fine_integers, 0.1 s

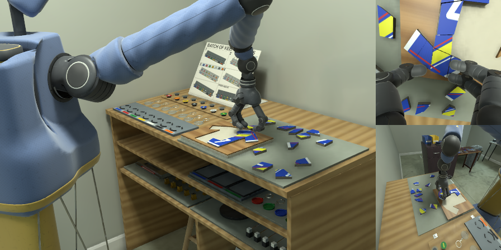R 581 -595 912, 0 0 -100, 39 92 0, 43, tips 0 -35 159, 15 31 160, -15 31 160. Base. Camera -1140 -1144 1579, 85 40 -33, 41 -91 -7
58097,-59514,91223,-6315,-30744,9,4344,0,-3456,15860,1517,3140,15986,-1517,3136,15999,0,0,0

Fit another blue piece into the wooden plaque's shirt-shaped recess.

58325,-62181,91541,-1826,-31306,-128,4634,0,-3507,15866,1517,3331,15978,-1517,3350,15993,3,3,0
